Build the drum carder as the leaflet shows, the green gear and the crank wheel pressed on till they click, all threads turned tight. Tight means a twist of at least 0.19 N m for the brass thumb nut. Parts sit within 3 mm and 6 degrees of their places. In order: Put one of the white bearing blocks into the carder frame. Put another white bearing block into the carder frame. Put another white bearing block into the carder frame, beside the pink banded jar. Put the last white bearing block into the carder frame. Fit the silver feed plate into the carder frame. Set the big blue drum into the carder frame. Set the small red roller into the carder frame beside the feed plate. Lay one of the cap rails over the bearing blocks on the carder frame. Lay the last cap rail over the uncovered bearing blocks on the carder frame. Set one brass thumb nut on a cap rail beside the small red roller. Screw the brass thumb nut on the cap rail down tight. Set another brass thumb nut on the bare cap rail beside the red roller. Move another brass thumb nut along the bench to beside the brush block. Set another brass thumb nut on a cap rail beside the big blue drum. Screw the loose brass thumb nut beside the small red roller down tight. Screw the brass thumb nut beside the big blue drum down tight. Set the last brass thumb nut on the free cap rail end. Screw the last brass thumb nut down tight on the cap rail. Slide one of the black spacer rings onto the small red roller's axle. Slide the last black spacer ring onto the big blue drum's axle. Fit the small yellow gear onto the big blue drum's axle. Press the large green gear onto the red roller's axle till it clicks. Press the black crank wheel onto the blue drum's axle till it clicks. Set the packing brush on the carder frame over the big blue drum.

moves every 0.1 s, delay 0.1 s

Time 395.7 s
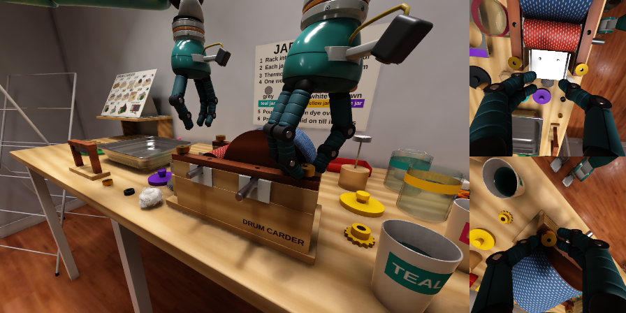C517 R521519307496600499405496469029t500477645i512523647m488522646e578465256 L477509351502600502454503411034t500526645i512475646m488475646e408457320 E530517

Rt500503500i500496500m500496500
Rt500504500i500495500m500495500
Ri500495500
Rt500504500i500495500m500495500
Rt500504500i500495500m500495500
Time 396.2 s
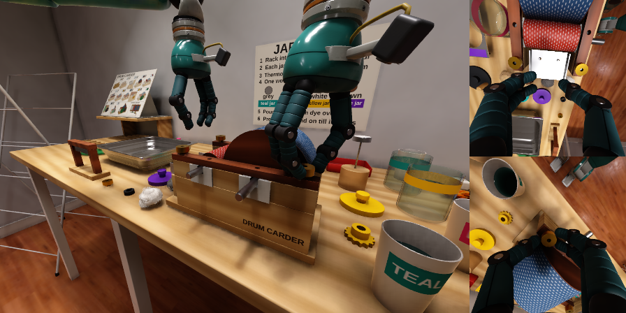C517 R521519307496600499405496469020t500481645i512518647m488518647e578465256 L477509351502600502454503411034t500526645i512475646m488475646e408457320 E530517

Ri500495500m500499500
Rt500506498i500495498m500495498
Rt500520491i500484493m500483493
Rt500532481i500474487m500473487
Rt500535478i500471485m500471485
R500499501500502500500i500471485m500471485
R500499500500515500500
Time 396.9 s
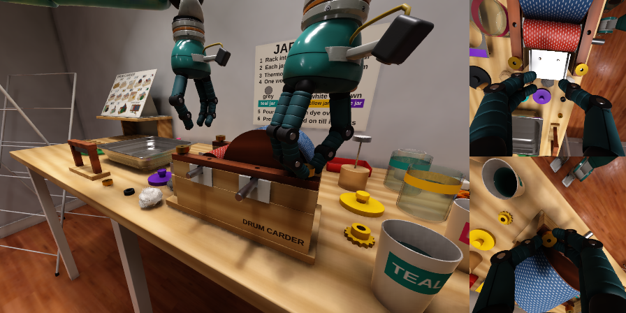C517 R521519307496600499405496470014t500484644i512515646m488515646e578465256 L477509351502600502454503411034t500526645i512475646m488475646e408457320 E530517

R500499500500528500500
R500499500500535500500
R500499500500534500500
R500499501500522500500
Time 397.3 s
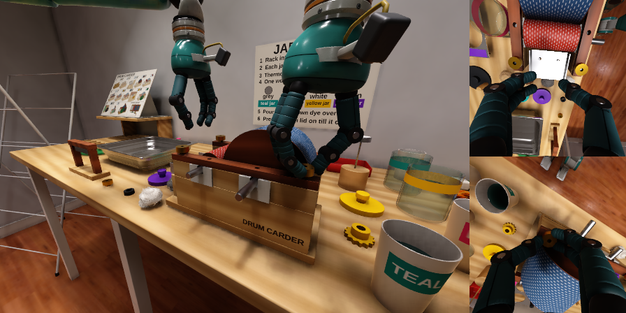C517 R521519307496600500401496515011t500485643i512512646m488515646e579465256 L477509351502600502454503411034t500526645i512475646m488475646e408457320 E530517

hold
hold
hold
Rt500518492i500487494m500484494 L479503505500486500500
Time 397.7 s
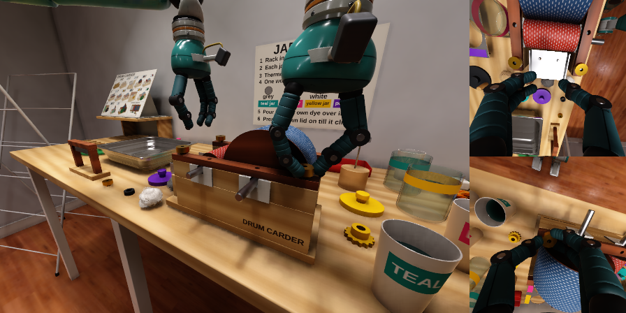C517 R521519307496600500402496522011t500485643i512512646m488515646e579465256 L477509351502600502454503411034t500526645i512475646m488475646e408457320 E530517

Rt500499500i500499500m500499500 L458505510500472500500
Rt500498500i500501500m500501500 L449506511499467500500
R500498502t500498500i500503500m500502500 L450508511499467500500
R501489501500501500500t500498500i500504500m500503500 L451509511499466501500
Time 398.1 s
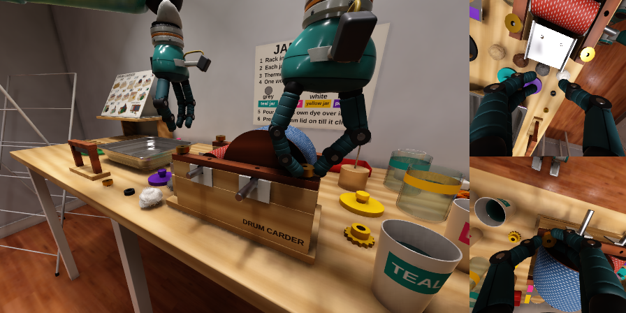C517 R521519307496600501403496522016t500482644i512514646m488517647e579465256 L460511355501600502491502400034t500526645i512475646m488475646e395456313 E530517

R502479500t500493500i500511500m500509500e500485498 L451508511500466501500
R505471497t500491501i500511500 L451507511500467501500
R510469493t500494501i500509500 L451508511500468500500
R517476488t500497501i500504500 L452510511500467500500
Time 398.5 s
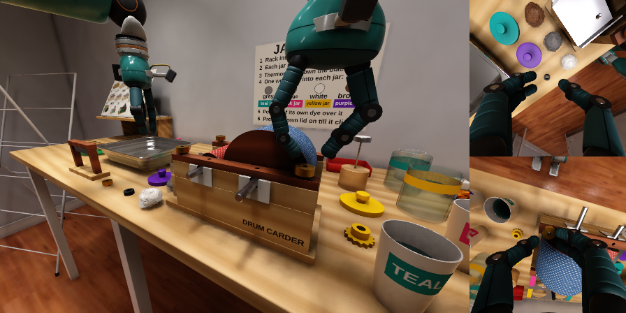C517 R523509306496600501403496523031t500475645i512524646m488524647e580458254 L439514360499600502540502408034t500526645i512475646m488475646e385455306 E530517

R524484483 L452510511500467501500
R530493480t500499500 L456512510500469501500t500501500
R534498477t500499500 L459514509501471501500
R537506474500500499500 L462518508501472501500
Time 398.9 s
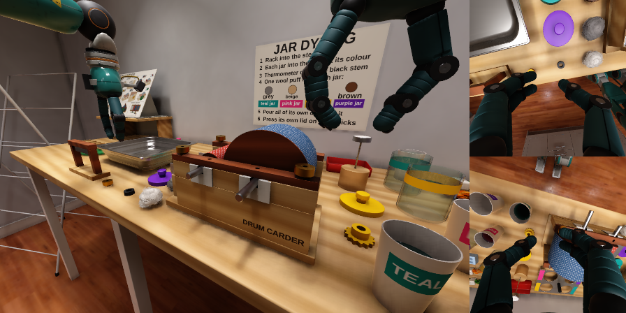C517 R534503299496600501403496523035t500473645i512526646m488526647e591457246 L419519364498600501578502437034t500526645i512475646m488475646e379454300 E530517

R539510473e533504468 L467522507501474501500
R540513473e532505465 L479533505501481500500
R537513475e527506466 L490540503500489500500
R523508484 L497534501
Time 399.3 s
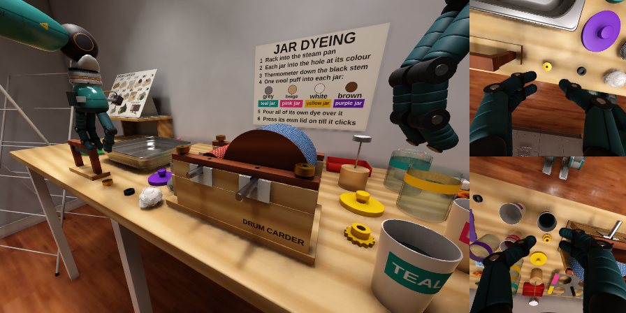C517 R550507287497600501403496523036t500473645i512526646m488526647e605460231 L407531367497600501594503466035t500527645i512475646m488475646e378457300 E530517

L500521500
R500501500 L500511500
hold
R500500500 L501501500
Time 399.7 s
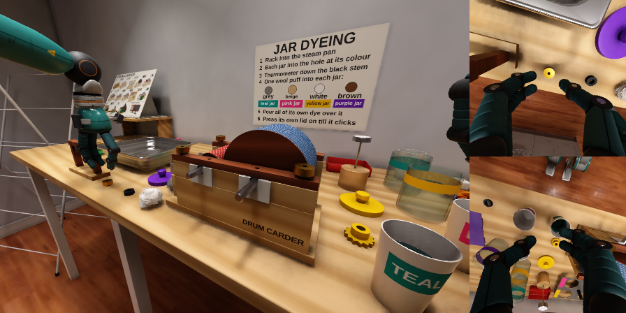C517 R554509284497600501403496523036t500473645i512526646m488526647e606460229 L406540367497600501595503468035t500527645i512475646m488475646e379459301 E530517

hold
hold
hold
hold
L501512498e502500502
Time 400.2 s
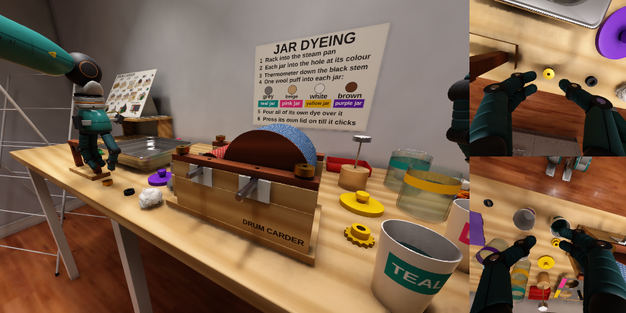C517 R554509284497600501403497523036t500473645i512526646m488526647e606460229 L406540367497600501594503467035t500527645i512475646m488475646e379459301 E530517

L501523497
L501527498
L500525499
L501515500
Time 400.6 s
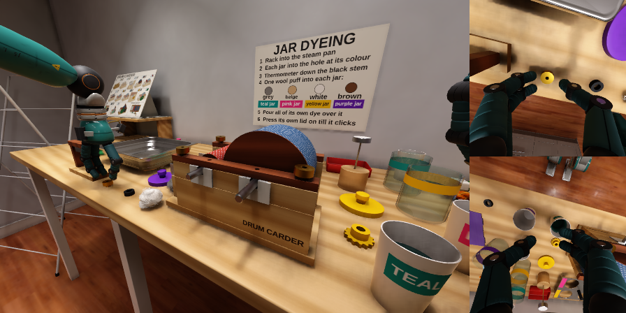C517 R554509284497600501403497523036t500473645i512526646m488526647e606460229 L407549366497600501594503467035t500527645i512475646m488475646e380462303 E530517

L500505500
hold
hold
Lt500497500i500504500m500503500
Lt500496500m500504500
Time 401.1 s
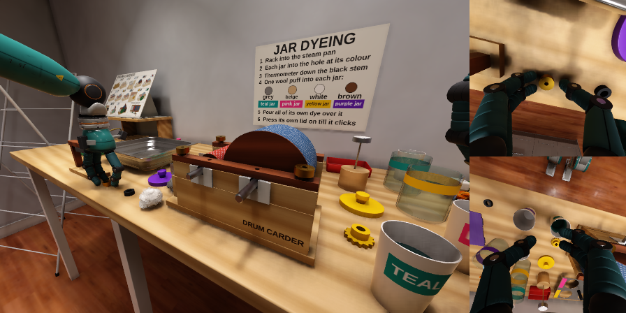C517 R554509284497600501403497523036t500473645i512526646m488526647e606460229 L407552366497600501594503467034t500526645i512475646m488476646e380462303 E530517

Li500505500
Lt500496500i500505500m500504500
Lt500496500i500505500m500504500
Li500505500m500504500
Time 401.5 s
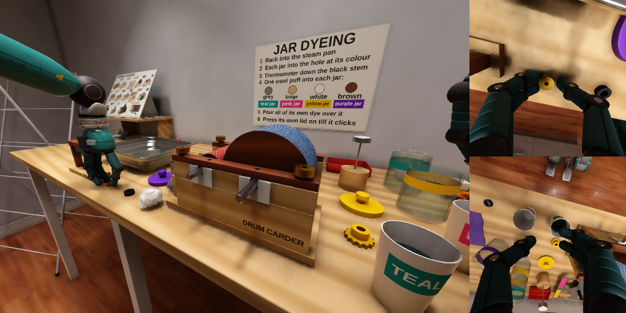C517 R554509284497600501403497523036t500473645i512526646m488526647e606460229 L407552366497600501594503467024t500521645i512481646m488480646e380462303 E530517

Lt500496500i500505500m500504500
Lt500496500i500505500m500504500
Lt500501500i500499500m500504500
Lm500504500
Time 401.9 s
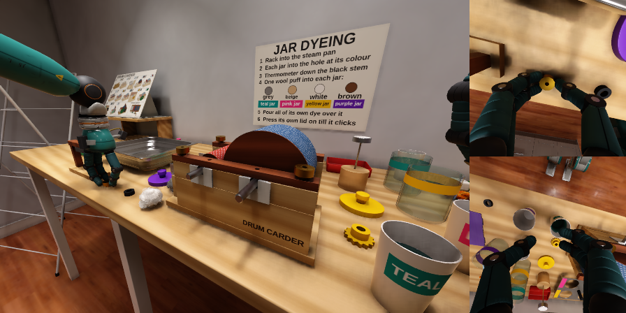C517 R554509284497600501403497523036t500473645i512526646m488526647e606460229 L407551366497600501594503467018t500519645i512484647m488484646e380462303 E530517

Lt500495498i500505498m500502499
Lt500486495i500511496m500507497
Lm500507497
Lt500487495i500512496m500509496
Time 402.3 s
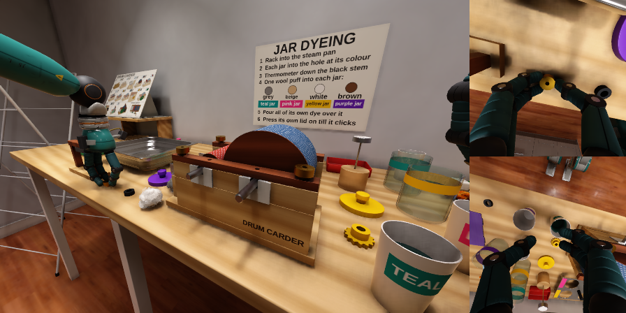C517 R554509284497600501403497523036t500473645i512526646m488526647e606460229 L407552366497600501594503467015t500517645i512484646m488486646e380462303 E530517

Lt500487495i500513495m500509496
hold
Lt500486495i500513495m500509497
L500497500
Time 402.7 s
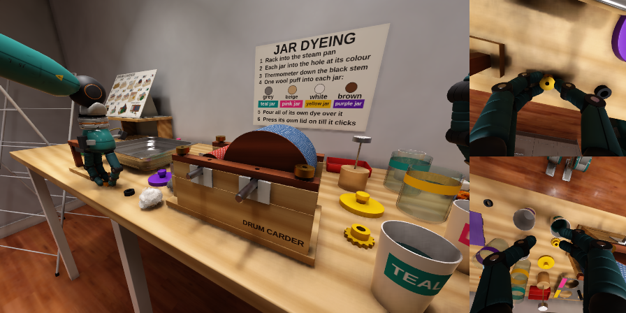C517 R554509284497600501403497523036t500473645i512526646m488526647e606460229 L407552366497600501594503467015t500517645i512484646m488487645e380462303 E530517

L500484500
L500468500
L501456499t500485494i500514495
L503450499500501500500
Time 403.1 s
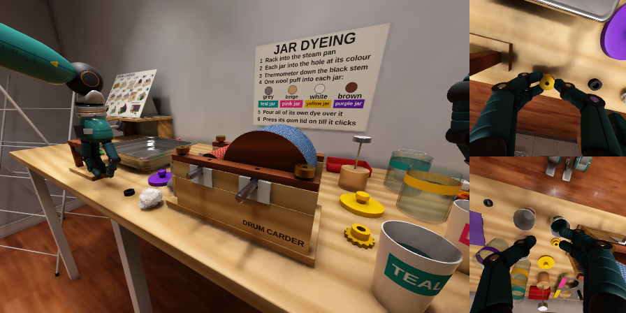C517 R554509284497600501403497523036t500473645i512526646m488526647e606460229 L407537366497600501594503467015t500517645i512484646m488487645e379458301 E530517

L509452498500502500500i500515494m500510496
L517459496500503501500t500483493i500516494m500511496
L526466494500504501500t500481492i500518493m500513495
L534472492500504500500t500481491
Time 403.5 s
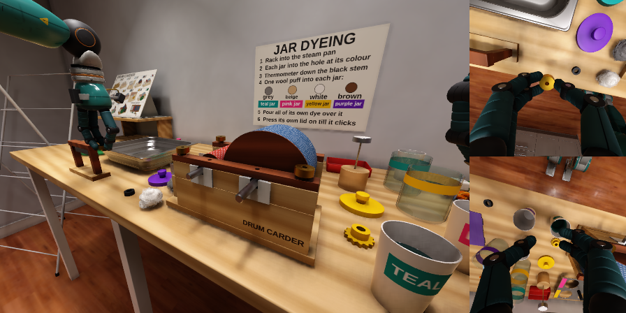C517 R554509284497600501403497523036t500473645i512526646m488526647e606460229 L414521364496600502593504464014t500517645i512484646m488487645e378454299 E530517

L543479490499505500500
L548484489499506500500
L551487489500506500500e518500517
L553488488500505500500e521499518
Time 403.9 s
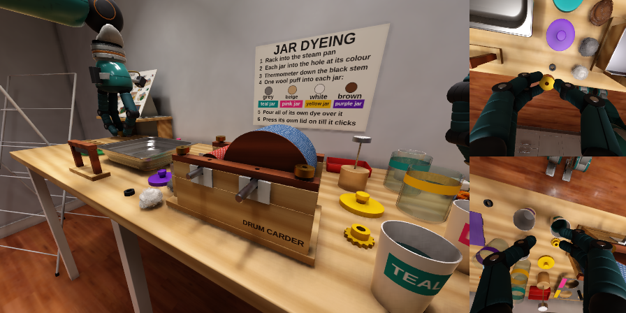C517 R554509284497600501403497523036t500473645i512526646m488526647e606460229 L434514360496600502590504456014t500516645i512484646m488487645e384454305 E530517

L554489487500506500500
L553488488500506500500
L553489488499506500500
L554489488499506499500
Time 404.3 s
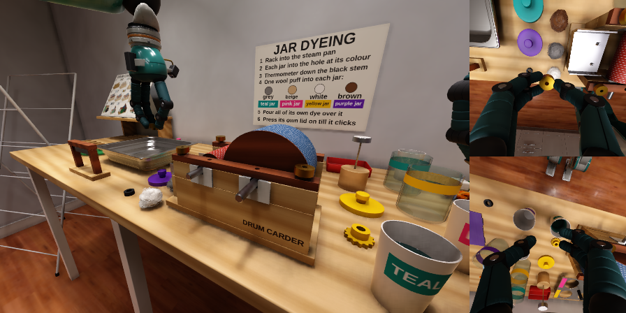C517 R554509284497600501403497523036t500473645i512526646m488526647e606460229 L460508354496600502585504448014t500516645i512484646m488487645e396455314 E530517

L554489488500506499500
L553489488500505500500
L553489488500506500500e542496515
L554489488500506499500
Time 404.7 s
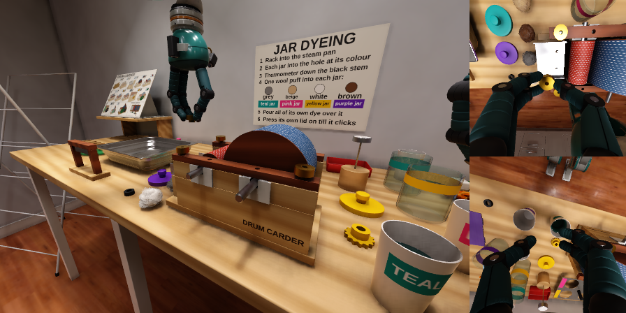C517 R554509284497600501403497523036t500473645i512526646m488526647e606460229 L483503348497600502580504440014t500516645i512484646m488487645e413455321 E530517

L554491488500506499500
L554493488500506500500
L554494488500506500500
L554496488500506500500
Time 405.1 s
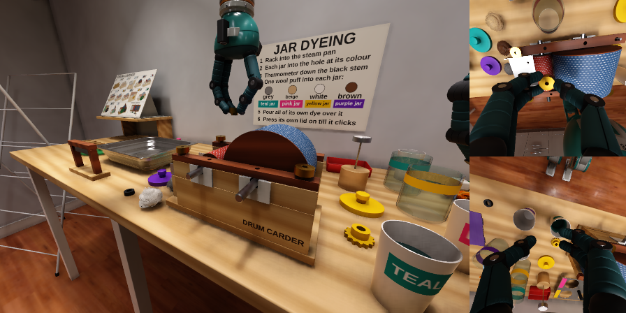C517 R554509284497600501403497523036t500473645i512526646m488526647e606460229 L507500343497600502575503434014t500516645i512484646m488487645e434454324 E530517

L553499488500506499500
L552502488500506499500
L549505489500505500500
L546509490500505500500
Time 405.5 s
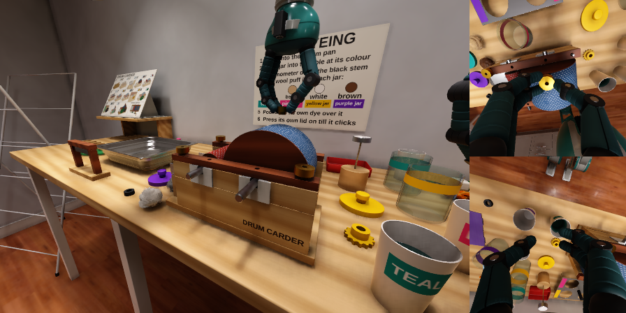C517 R554509284497600501403497523036t500473645i512526646m488526647e606460229 L526501338497600502570503428014t500516645i512484646m488487645e456454322 E530517

L535520493
L521531496501502499500
L509530498
L502521500
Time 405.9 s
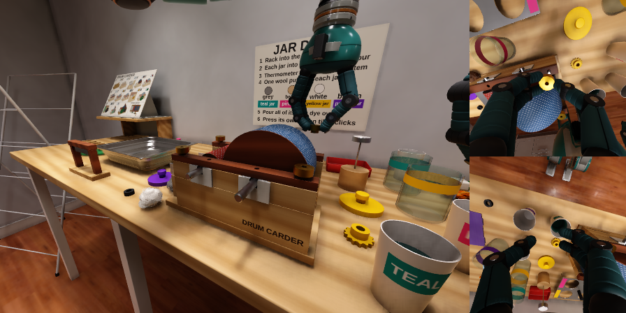C517 R554509284497600501403497523036t500473645i512526646m488526647e606460229 L537513336498600503567503426014t500516645i512484646m488487645e465460320 E530517

L500510500
L500505500
hold
hold
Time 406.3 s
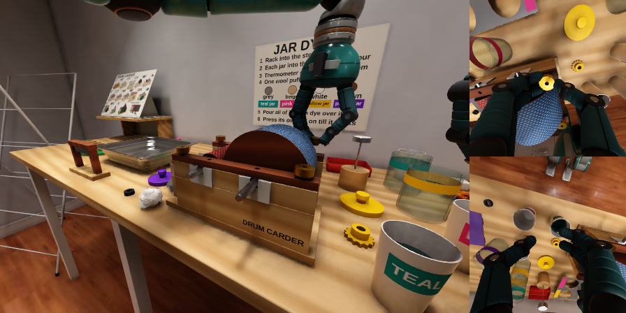C517 R554509284497600501403497523036t500473645i512526646m488526647e606460229 L537515336498600503567503426014t500516645i512484646m488487646e465461320 E530517

hold
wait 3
L500501498502500500500t500482492i500519492m500512495
L499501497503500500500
L499501497503500500500
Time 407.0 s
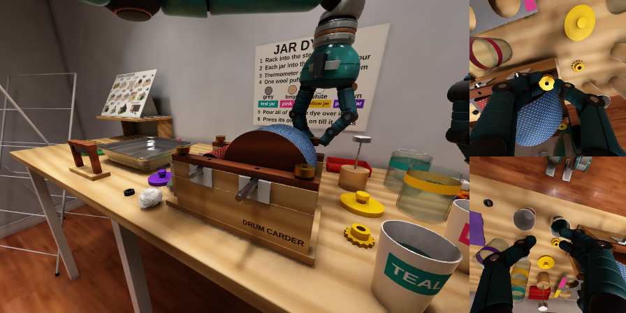C517 R554509284497600501403497523036t500473645i512526646m488526647e606460229 L537515336498600504567505426014t500516645i512484646m488487645e464461321 E530517

hold
L500500499500500500500
hold
hold
